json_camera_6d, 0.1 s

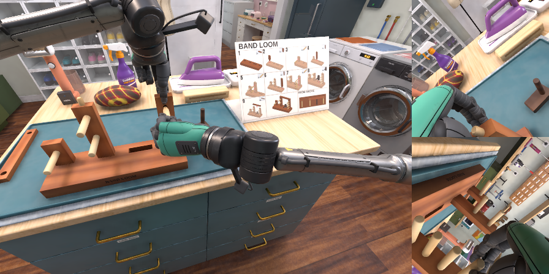R -82 -32 411, -34 -56 75, -92 35 -16, 2, tips 16 38 124, 24 59 126, 5 51 124, -10 43 55, -22 42 51. L -108 -106 460, 0 76 65, 26 62 -74, 13, tips 14 -31 124, 22 -59 125, 6 -59 125, -10 -43 56, -22 -42 51. Base. Head -4 33. Camera 417, 1 -76 -65
{"right": {"position": [-0.082, -0.032, 0.411], "rotation": [0.173, 0.751, 0.638, -0.924, 0.348, -0.159], "gripper": 0.002, "thumb": [0.016, 0.038, 0.124], "index": [0.024, 0.059, 0.126], "middle": [0.005, 0.051, 0.124], "ring": [-0.010, 0.043, 0.055], "little": [-0.022, 0.042, 0.051]}, "left": {"position": [-0.108, -0.106, 0.460], "rotation": [0.964, -0.170, 0.203, 0.265, 0.624, -0.735], "gripper": 0.013, "thumb": [0.014, -0.031, 0.124], "index": [0.022, -0.059, 0.125], "middle": [0.006, -0.059, 0.125], "ring": [-0.010, -0.043, 0.056], "little": [-0.022, -0.042, 0.051]}, "base": [0.000, 0.000, 0.000], "head": [-0.067, 0.577]}

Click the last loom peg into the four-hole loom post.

{"right": {"position": [-0.083, -0.035, 0.415], "rotation": [0.173, 0.751, 0.638, -0.924, 0.348, -0.159], "gripper": 0.000, "thumb": [0.017, 0.056, 0.116], "index": [0.020, 0.039, 0.118], "middle": [0.006, 0.049, 0.123], "ring": [-0.010, 0.044, 0.055], "little": [-0.021, 0.041, 0.051]}, "left": {"position": [-0.108, -0.106, 0.461], "rotation": [0.965, -0.169, 0.202, 0.263, 0.623, -0.736], "gripper": 0.000, "thumb": [0.021, -0.072, 0.104], "index": [0.019, -0.034, 0.112], "middle": [0.005, -0.039, 0.114], "ring": [-0.011, -0.043, 0.055], "little": [-0.021, -0.041, 0.052]}, "base": [0.000, 0.000, 0.000], "head": [-0.067, 0.577]}
